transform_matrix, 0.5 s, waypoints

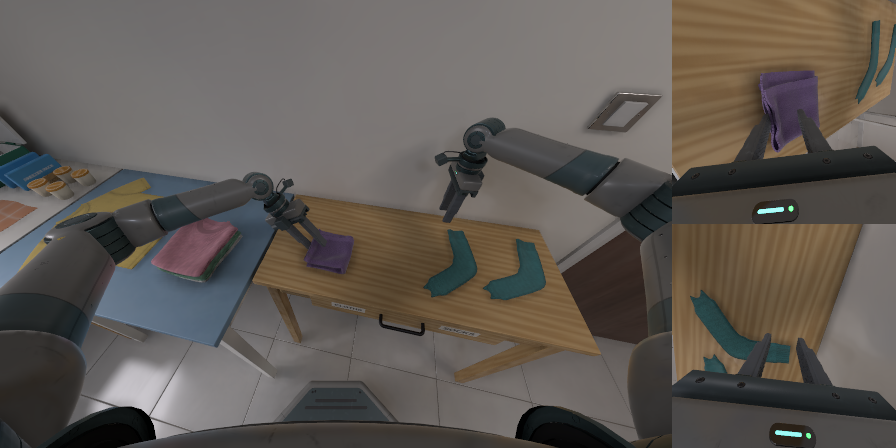R 651 -362 893, -3 1 -100, 99 -14 -3, 47. L 577 65 825, -13 -55 -82, -20 -80 57, 50. Base. Head 0 48. Camera 135 -1 1416, 67 0 -75, 0 -100 0
right matrix: 0.144 0.989 -0.034 0.651 0.990 -0.144 0.007 -0.362 0.002 -0.034 -0.999 0.893; gripper: 0.047
left matrix: 0.971 -0.196 -0.134 0.577 -0.238 -0.797 -0.555 0.065 0.001 0.571 -0.821 0.825; gripper: 0.050
base: 0.000 0.000 0.000
head: -0.002 0.837

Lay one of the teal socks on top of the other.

right matrix: 0.144 0.989 -0.034 0.651 0.990 -0.144 0.007 -0.361 0.002 -0.034 -0.999 0.893
left matrix: 0.984 -0.141 -0.105 0.584 -0.175 -0.838 -0.517 0.098 -0.016 0.528 -0.849 0.883
head: -0.003 0.838
